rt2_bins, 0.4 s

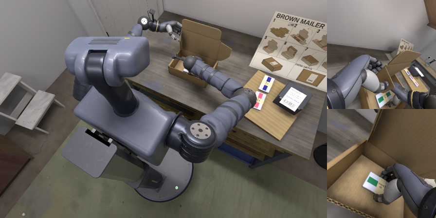R 561 9 817, 1 9 -100, 100 -2 1, 50, tips 14 9 124, 21 74 125, 4 74 124, -12 75 122, -28 90 109. L 621 111 987, -24 -90 -37, -97 25 4, 40, tips 14 -19 124, 21 -74 125, 4 -74 125, -12 -75 121, -27 -76 109. Base. Camera -80 -258 1722, 32 29 -90, 49 -86 -11

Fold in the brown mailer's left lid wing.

0 128 128 128 128 128 128 162 128 128 128 128 128 128 128 128 128 128 128 128 128 128 128 130 117 132 128 123 137 163 128 130 128 128 133 128 128 132 128 128 132 128 128 133 128 128 128 128
